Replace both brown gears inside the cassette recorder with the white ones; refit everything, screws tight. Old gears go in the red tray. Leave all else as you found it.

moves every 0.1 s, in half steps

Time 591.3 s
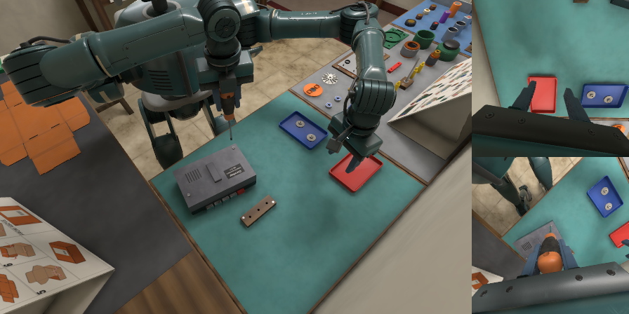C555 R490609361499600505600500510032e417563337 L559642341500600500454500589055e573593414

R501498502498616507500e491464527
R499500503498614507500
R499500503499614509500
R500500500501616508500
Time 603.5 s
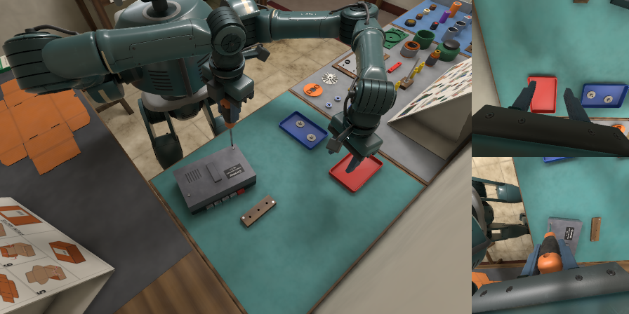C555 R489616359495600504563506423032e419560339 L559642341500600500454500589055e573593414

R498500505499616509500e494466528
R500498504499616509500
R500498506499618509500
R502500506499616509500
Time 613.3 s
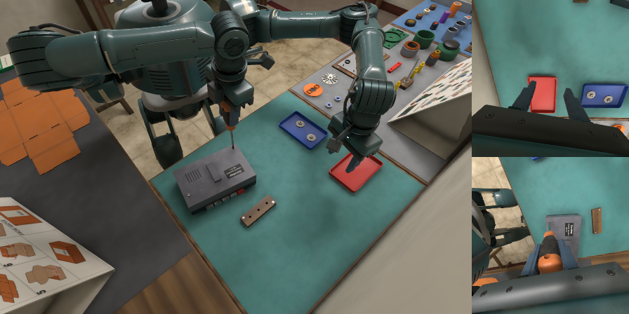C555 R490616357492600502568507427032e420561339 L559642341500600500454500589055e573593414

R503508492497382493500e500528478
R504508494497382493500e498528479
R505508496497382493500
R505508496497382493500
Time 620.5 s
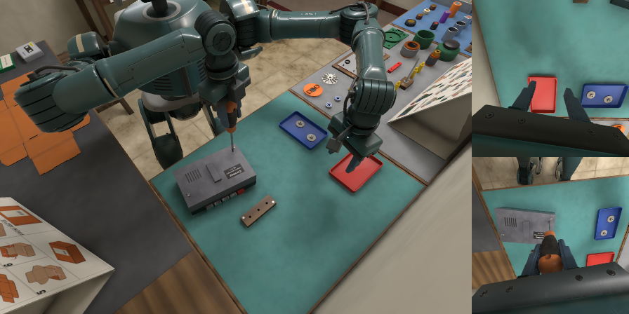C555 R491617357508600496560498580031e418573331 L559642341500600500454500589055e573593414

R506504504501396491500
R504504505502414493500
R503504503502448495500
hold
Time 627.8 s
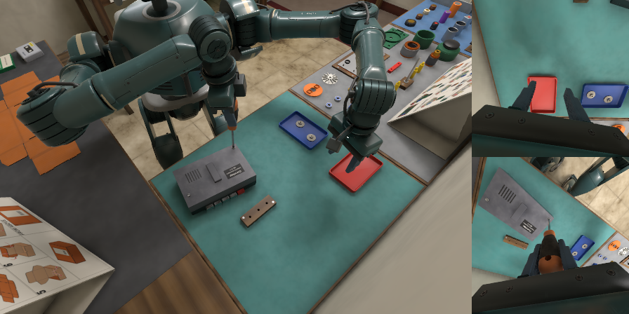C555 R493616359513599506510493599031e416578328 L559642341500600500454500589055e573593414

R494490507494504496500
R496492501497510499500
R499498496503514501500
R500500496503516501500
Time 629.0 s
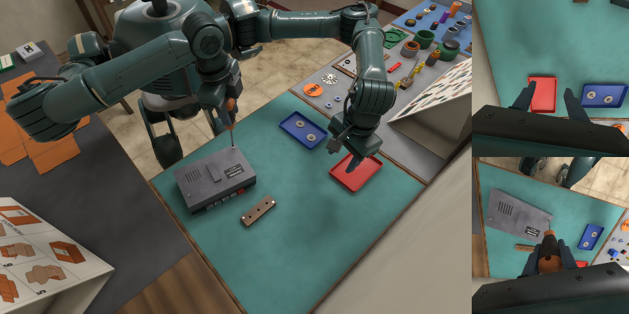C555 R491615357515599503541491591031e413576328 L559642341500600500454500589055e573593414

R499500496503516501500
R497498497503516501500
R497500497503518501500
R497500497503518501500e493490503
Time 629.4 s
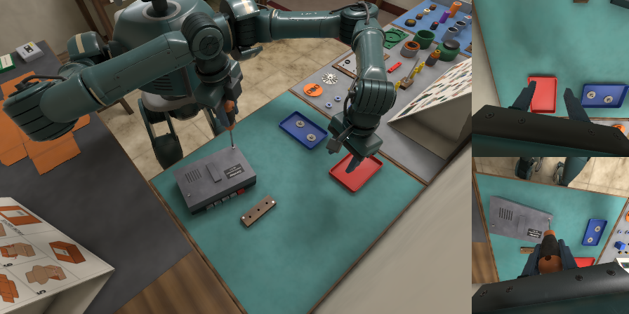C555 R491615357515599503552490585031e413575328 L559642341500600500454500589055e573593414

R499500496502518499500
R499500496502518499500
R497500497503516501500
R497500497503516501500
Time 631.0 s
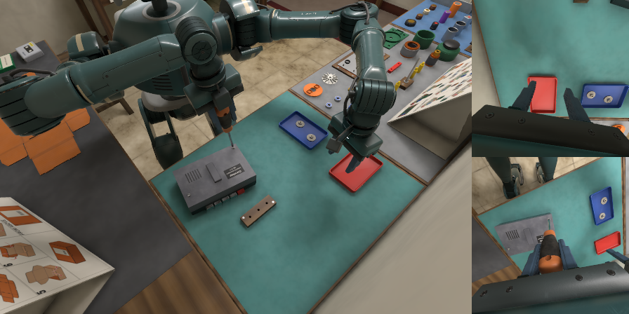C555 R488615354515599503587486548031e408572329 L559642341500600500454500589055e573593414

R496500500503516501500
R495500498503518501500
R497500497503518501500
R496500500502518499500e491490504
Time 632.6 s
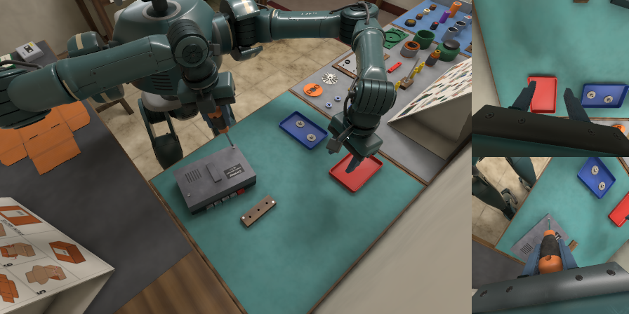C555 R484616353515599503599485498031e404569330 L559642341500600500454500589055e573593414

R496500501503518501500
R496500501503518501500
R496500500503518501500e494490507
R496500501502518499500
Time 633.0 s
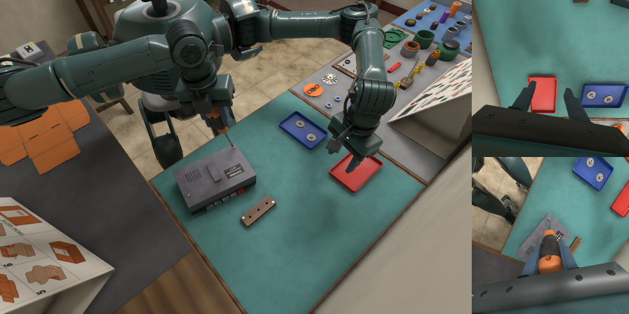C555 R484616353515599503598486485031e403567330 L559642341500600500454500589055e573593414

R496500501502518499500
R496500501503516501500
R496500501503516501500
R496500501503518501500
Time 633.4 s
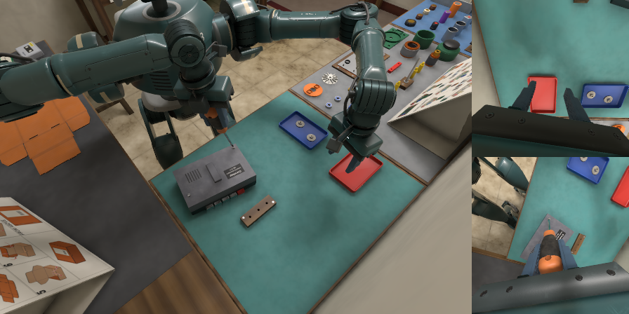C555 R483616354515599503595486473031e402566331 L559642341500600500454500589055e573593414

R494500502503518501500
R494500502503518501500
R496500501503518501500
R496500501504518499500
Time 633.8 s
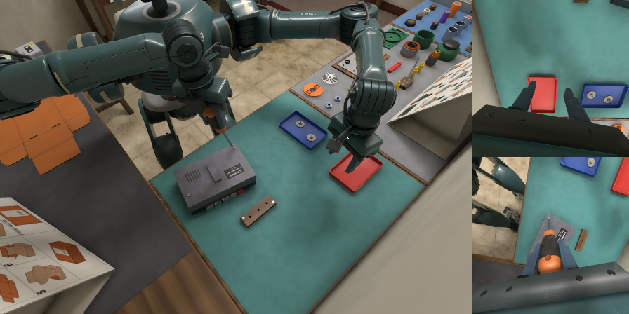C555 R482616354515599503591488460031e401565332 L559642341500600500454500589055e573593414

R497500503504518499500
R497500503503518501500
R497500503503516501500
R496502501503516501500
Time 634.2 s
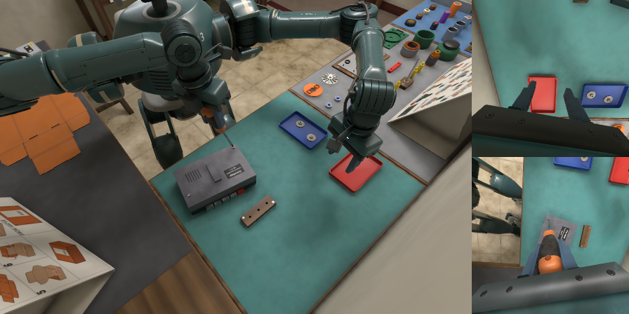C555 R481617355515599503585489449031e400564332 L559642341500600500454500589055e573593414

R494500502503518501500
R497500503503518501500
R497500503503518501500
R497500503503518501500e495488508
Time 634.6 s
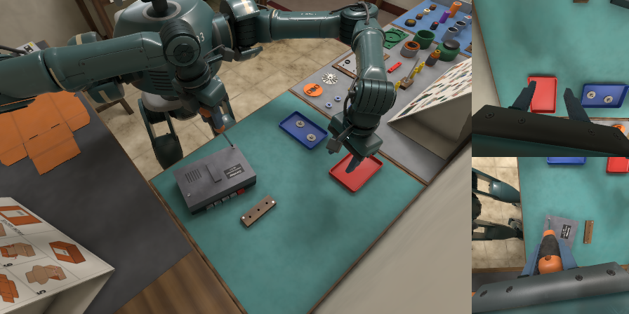C555 R480617355515599503578490438031e399563333 L559642341500600500454500589055e573593414

R497500503502518499500
R497500503502516499500
R497500503503516501500
R497500503503518501500
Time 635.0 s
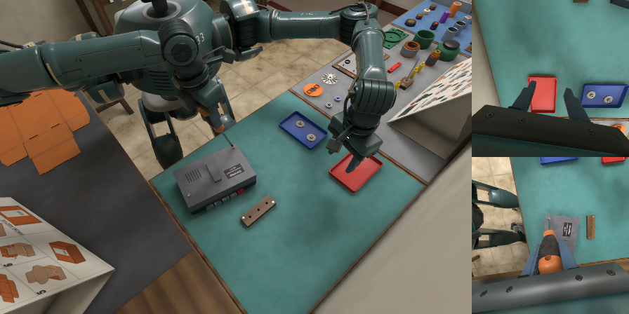C555 R480617356515599503570491429031e398561334 L559642341500600500454500589055e573593414

R497500503503518501500
R497500503504518500500
R497500503504518500500
R497500503503518501500
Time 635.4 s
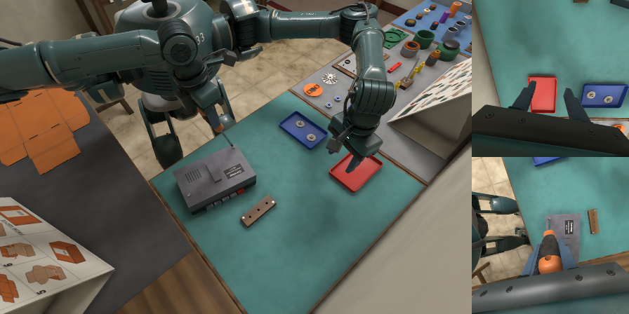C555 R479617356515599503560494420031e398560335 L559642341500600500454500589055e573593414

R497500503502518499500
R500500504502516499500
hold
R501500502501504502500
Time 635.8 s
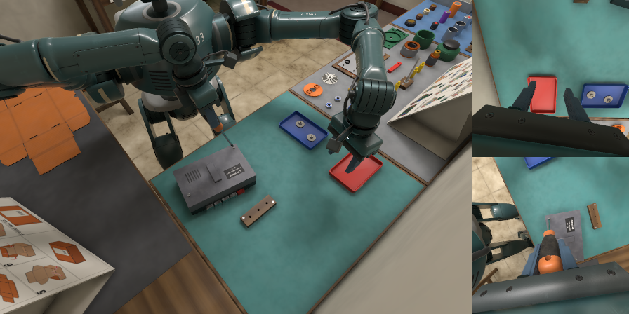C555 R479617357515599503551495414031e397559336 L559642341500600500454500589055e573593414

hold
R500498500500500500500
hold
hold
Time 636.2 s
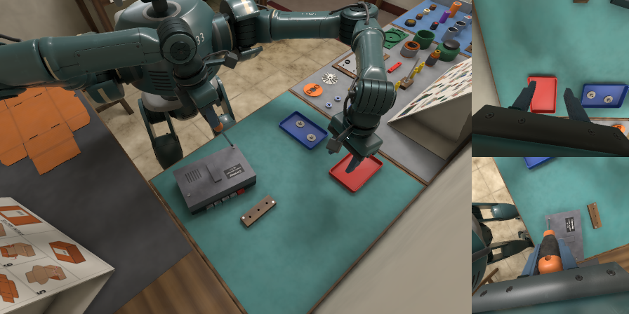C555 R479617357515599503551495414031e397559336 L559642341500600500454500589055e573593414

R498500501500506500500
R497500503503514501500
R498500505503518501500
R500500504503518501500
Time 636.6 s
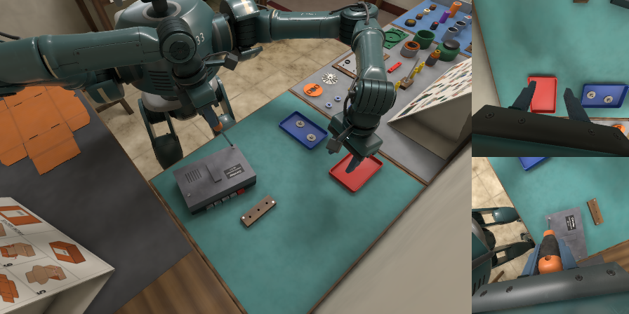C555 R478617358515599503542496409031e397558336 L559642341500600500454500589055e573593414

R500500504502518499500
R498500505502518499500
R497500503503518501500e497488508
R499500503504518500500
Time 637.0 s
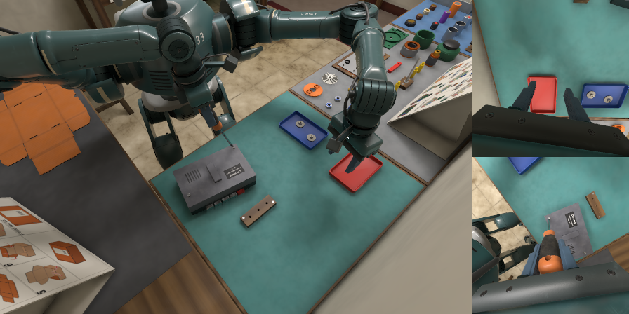C555 R478617359515599503530498405031e397557337 L559642341500600500454500589055e573593414

R500500504504518500500
R500500504503518501500
R500500504503518501500
R500500504503516501500
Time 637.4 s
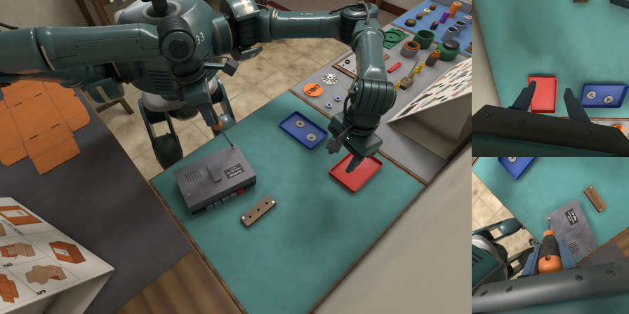C555 R478617359515599503517501402031e397555339 L559642341500600500454500589055e573593414

R500500504503516501500
R500500504503518501500
R500500506503518501500
R500500504502518499500
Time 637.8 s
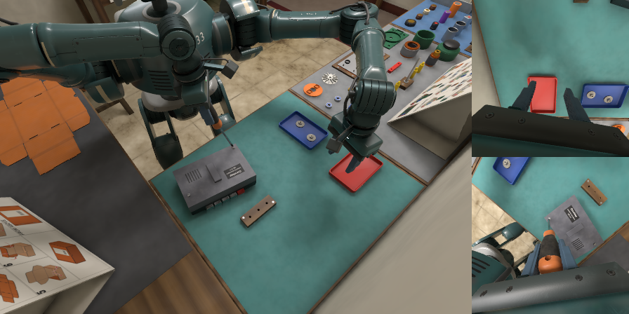C555 R478617360515599503505502400031e397554340 L559642341500600500454500589055e573593414

R500500504503518501500
R500500504503518501500
R501500504503518501500
R501500504503518501500
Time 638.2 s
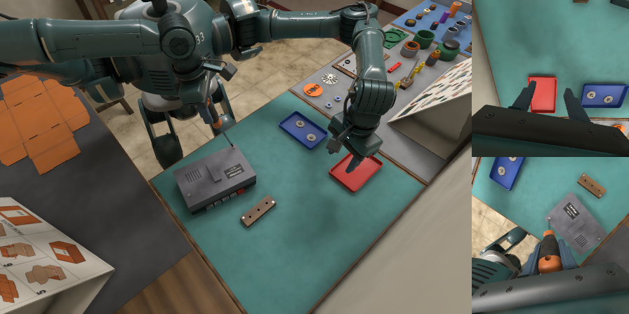C555 R478617361515599503492504400031e397552341 L559642341500600500454500589055e573593414

R501500504503518501500
R500500504503518501500e501488513
R500500506503516501500
R500500506503516501500
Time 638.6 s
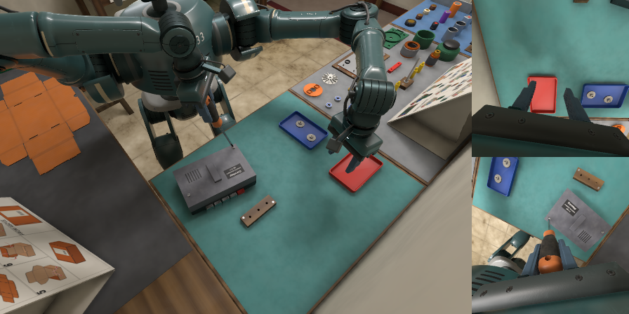C555 R478617362515599503480506402031e397550343 L559642341500600500454500589055e573593414

R501500504503518501500
R501500504503518501500
R501500504503518501500
R501502504503518501500
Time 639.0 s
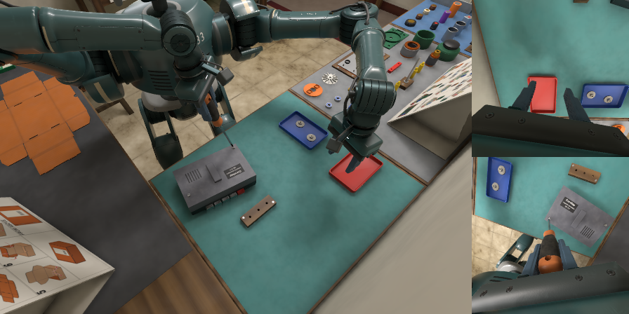C555 R478617363515599503467508406031e397549345 L559642341500600500454500589055e573593414

R501502504503516501500
R501502504503516501500
R502502506503518501500
R504502505503518501500
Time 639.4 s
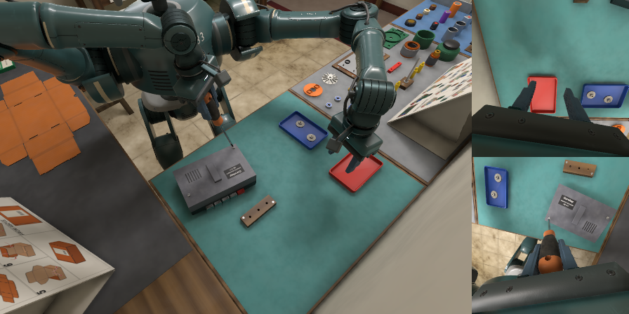C555 R479617364515599503455509411031e398548346 L559642341500600500454500589055e573593414

R503502503503518501500
R503502503504516500500
R503502503504516500500
R504502505503518501500
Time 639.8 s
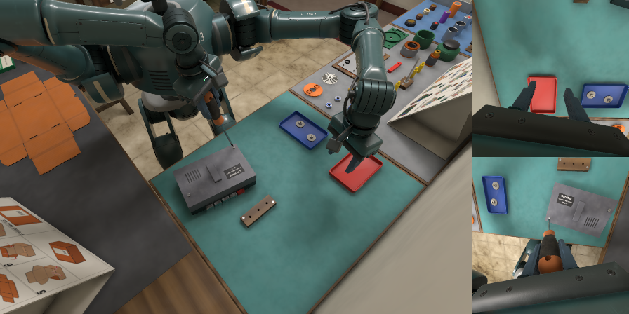C555 R479617365515599503445511417031e398547348 L559642341500600500454500589055e573593414

R504502505503518501500
R503502503503518501500
R503502503504516500500
R503502503503516501500
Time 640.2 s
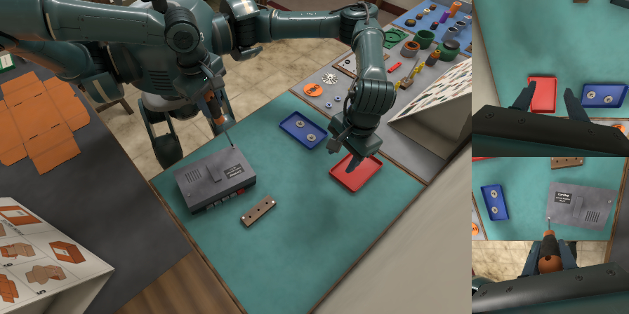C555 R480617365515599503434512425031e399545350 L559642341500600500454500589055e573593414

R504502505503518501500
R503502503503518501500
R503502503504518500500e503490514
R503502503504518500500
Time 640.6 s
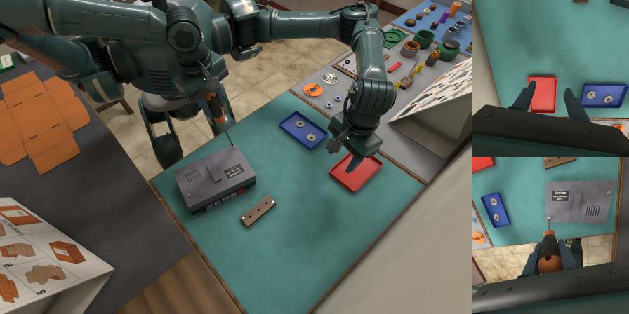C555 R481617366515599503425513435031e400543352 L559642341500600500454500589055e573593414

R504502505503516501500
R503502503503516501500
R503502503503518501500
R503502503504518500500
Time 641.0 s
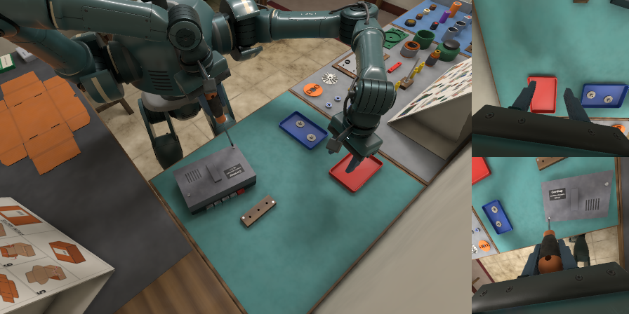C555 R481616366515599502417514445031e401542354 L559642341500600500454500589055e573593414

R503502503503516501500
R503502503503516501500
R503502503505518502500
R505502502505518502500
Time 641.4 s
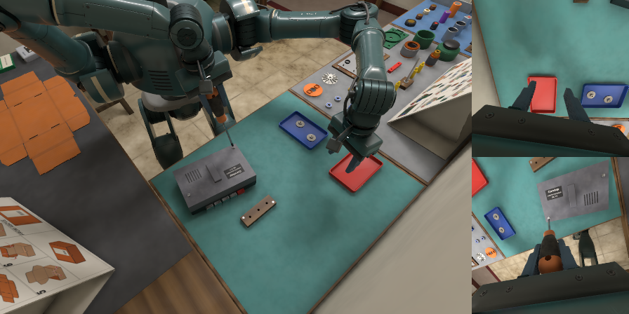C555 R482616367515599503411515457031e401541356 L559642341500600500454500589055e573593414

R505502502504518500500
R503502503503518501500
R503502503503516501500
R503502503505516502500
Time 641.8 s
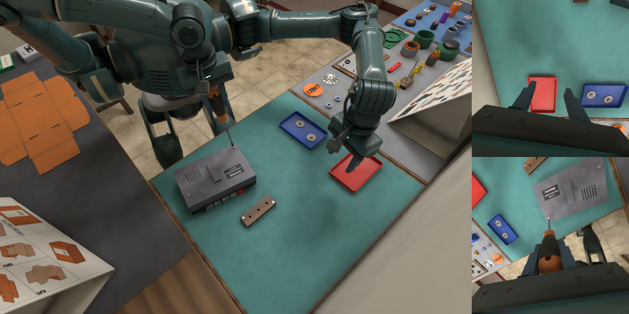C555 R483616367515599502406515468031e402540358 L559642341500600500454500589055e573593414

R505502502505518502500
R505502502504518500500
R503504503503516501500
R503504501503516501500
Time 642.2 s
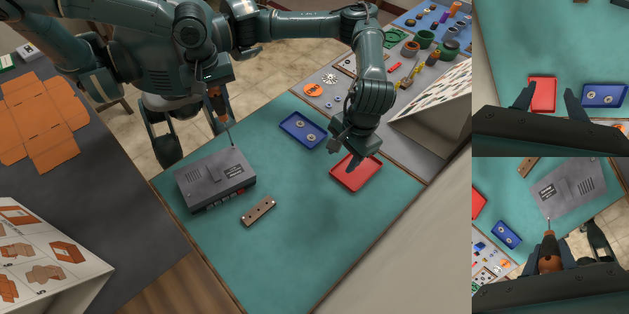C555 R484616367515599502403515481031e403539360 L559642341500600500454500589055e573593414

R504502500504518500500
R504502500505518502500
R505502502505516502500
R505504502503516501500
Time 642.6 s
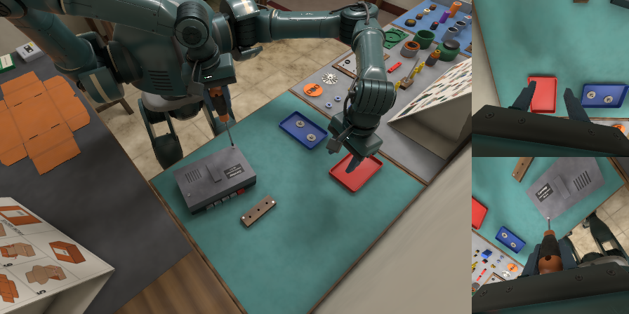C555 R485616367515599502401515494031e405538362 L559642341500600500454500589055e573593414

R504504500503518501500
R504504500504518500500e506502498
R504502499504518500500
R504504500504516500500e503506490
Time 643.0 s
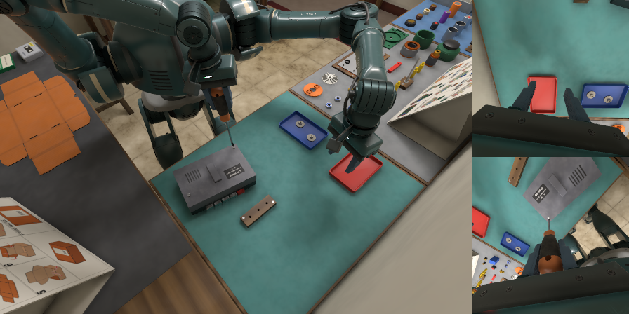C555 R486616367515599503401515507031e405537363 L559642341500600500454500589055e573593414

R504504500503516501500
R504504500503516501500
R504504499504516500500
R504504499504512500500
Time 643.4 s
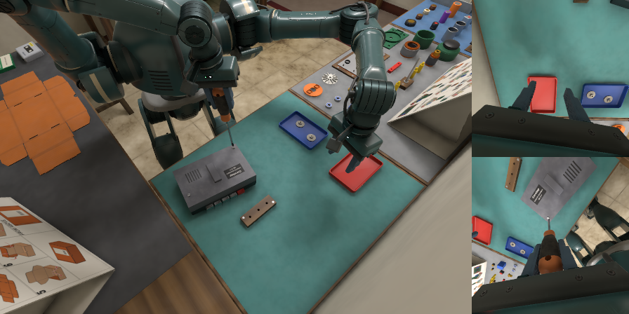C555 R486616367515599503403515518031e406537363 L559642341500600500454500589055e573593414

R503504501503506501500
R501504502
hold
hold
R500502500
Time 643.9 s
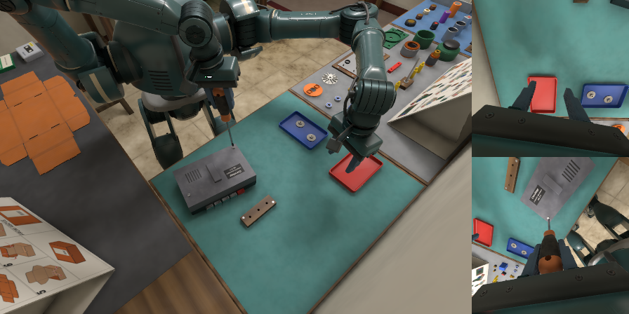C555 R487616367515599502403514520031e406537364 L559642341500600500454500589055e573593414

R501498497503498503500
R506496493507498506500
R510494488509496507500
R515496484510494509500
